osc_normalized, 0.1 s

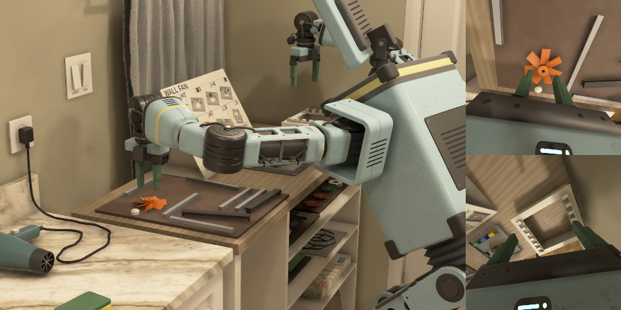R 659 -314 214, 0 0 -100, 0 -100 0, 110. L 497 546 70, 0 0 -100, -96 -28 0, 40. Base. Camera -960 1743 706, 66 -69 -28, -72 -69 0

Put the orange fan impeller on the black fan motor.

[0.000, 0.000, 0.000, 0.000, 0.000, 0.000, -1.00, 0.000, 0.001, -0.016, 0.000, 0.000, 0.000, 0.28, 0.000, 0.000, 0.000]
